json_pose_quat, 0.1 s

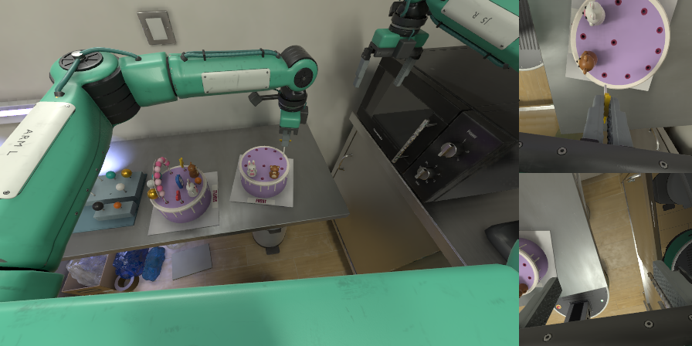R 653 -381 348, 0 1 -100, 0 -100 -1, 110. L 558 -114 227, 0 1 -100, 98 -17 0, 6. Base. Camera 131 -9 632, 61 -4 -79, -7 -100 0
{"right": {"position": [0.653, -0.381, 0.348], "rotation": [0.004, -1.000, 0.000, 0.002], "gripper": 0.110}, "left": {"position": [0.558, -0.114, 0.227], "rotation": [0.004, -0.766, -0.643, -0.005], "gripper": 0.006}, "base": [0.000, 0.000, 0.000]}

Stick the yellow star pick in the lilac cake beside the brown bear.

{"right": {"position": [0.653, -0.380, 0.348]}, "left": {"position": [0.558, -0.115, 0.194], "rotation": [0.001, -0.766, -0.643, -0.005], "gripper": 0.007}}
